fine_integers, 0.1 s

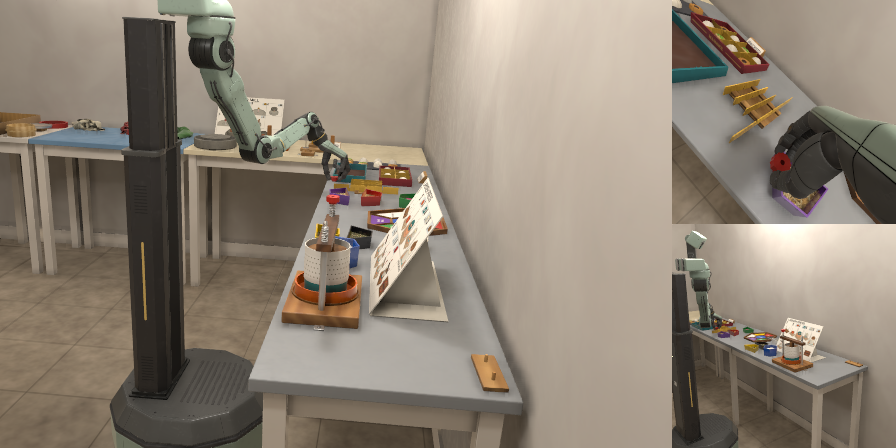R 460 547 89, 0 1 -100, 97 23 1, 25, tips 19 32 149, 31 77 151, 8 76 150, -14 52 68. Base. Camera 584 -1939 632, -4 96 -29, 100 6 5
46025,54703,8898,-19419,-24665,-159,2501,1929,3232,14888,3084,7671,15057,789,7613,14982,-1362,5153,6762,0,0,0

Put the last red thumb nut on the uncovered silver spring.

46749,49468,10195,-19474,-24608,-39,1025,2040,4613,14587,2962,6871,14850,769,7153,14808,-1360,5152,6756,1,0,1
